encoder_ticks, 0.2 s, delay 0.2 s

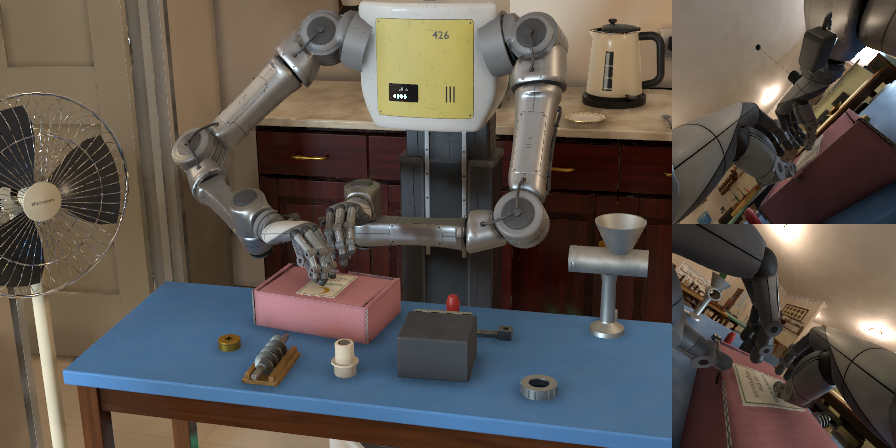R joints 30 45 -56 96 -22 7 71, 626 -62 90, 37 57 -74, 41 61 68, 10, tips 17 40 133, 25 66 135, 7 66 135, -11 67 131. L joints 34 9 -82 94 -56 -99 81, 541 -56 101, 77 25 -59, -62 6 -78, 16, tips 16 -34 134, 25 -66 135, 7 -66 135, -11 -66 131. Torso joints 723. Base. Camera 2390 618 854, -89 -33 -33, -33 94 -4
2386,2563,1410,3136,1802,2128,2858,10,17,40,133,25,66,135,7,66,135,-11,67,131,2432,2149,1120,3117,1407,921,2967,16,16,-34,134,25,-66,135,7,-66,135,-11,-66,131,723,0,0,2048

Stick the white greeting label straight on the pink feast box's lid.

2451,2596,1377,3153,1820,2103,2901,47,11,5,135,25,66,135,7,66,135,-11,67,131,2390,2240,1088,3235,1440,1013,3049,15,16,-35,134,25,-65,135,7,-66,135,-11,-66,131,723,0,0,2048
